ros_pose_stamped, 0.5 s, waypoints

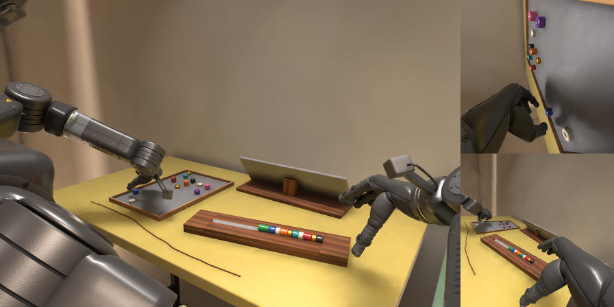R 546 -292 134, 1 58 -81, 81 47 35, 96, tips 15 -12 123, 21 106 124, 4 106 125, -13 107 122, -28 104 102. L 591 371 38, -14 78 -60, -99 -17 0, 22, tips 15 -21 124, 15 -72 126, 7 -44 74, -10 -40 66, -21 -39 59. Base. Camera -7 -450 407, 76 59 -27, 61 -79 0
right_pose: {position: {x: 0.5456, y: -0.2923, z: 0.1342}, orientation: {x: -0.435, y: -0.848, z: -0.273, w: 0.135}}
right_gripper: {position: 0.0960}
right_thumb: {thumb_x: 0.0150, thumb_y: -0.0121, thumb_z: 0.1231}
right_index: {index_x: 0.0211, index_y: 0.1057, index_z: 0.1242}
right_middle: {middle_x: 0.0040, middle_y: 0.1063, middle_z: 0.1253}
right_ring: {ring_x: -0.0125, ring_y: 0.1067, ring_z: 0.1216}
right_little: {little_x: -0.0281, little_y: 0.1044, little_z: 0.1022}
left_pose: {position: {x: 0.5909, y: 0.3706, z: 0.0382}, orientation: {x: -0.685, y: 0.576, z: 0.341, w: 0.286}}
left_gripper: {position: 0.0221}
left_thumb: {thumb_x: 0.0152, thumb_y: -0.0211, thumb_z: 0.1240}
left_index: {index_x: 0.0148, index_y: -0.0725, index_z: 0.1257}
left_middle: {middle_x: 0.0066, middle_y: -0.0438, middle_z: 0.0741}
left_ring: {ring_x: -0.0097, ring_y: -0.0402, ring_z: 0.0657}
left_little: {little_x: -0.0210, little_y: -0.0391, little_z: 0.0591}
base: {forward: 0.0000, left: 0.0000, turn_left: 0.000}

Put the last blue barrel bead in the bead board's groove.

right_pose: {position: {x: 0.5456, y: -0.2922, z: 0.1342}, orientation: {x: -0.435, y: -0.848, z: -0.273, w: 0.136}}
left_pose: {position: {x: 0.5904, y: 0.3693, z: 0.0165}, orientation: {x: -0.685, y: 0.577, z: 0.341, w: 0.286}}
left_gripper: {position: 0.0090}
left_thumb: {thumb_x: 0.0148, thumb_y: -0.0296, thumb_z: 0.1248}
left_index: {index_x: 0.0154, index_y: -0.0617, index_z: 0.1258}
left_middle: {middle_x: 0.0065, middle_y: -0.0440, middle_z: 0.0736}
left_ring: {ring_x: -0.0097, ring_y: -0.0402, ring_z: 0.0658}
left_little: {little_x: -0.0216, little_y: -0.0391, little_z: 0.0586}
base: {forward: 0.0001, left: 0.0001, turn_left: 0.000}
